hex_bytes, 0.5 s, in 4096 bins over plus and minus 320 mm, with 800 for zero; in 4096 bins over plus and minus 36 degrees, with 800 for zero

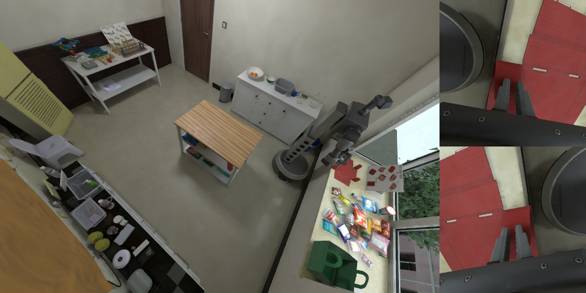R 1699 1506 817, 14 98 -16, -80 21 56, 12. L 1786 1508 938, 20 98 -8, 80 -21 -56, 12. Base. Camera 2180, 10 83 55, 99 -12 0

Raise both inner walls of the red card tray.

9C77D274D800800800E409C682C74A800800800E40800800800
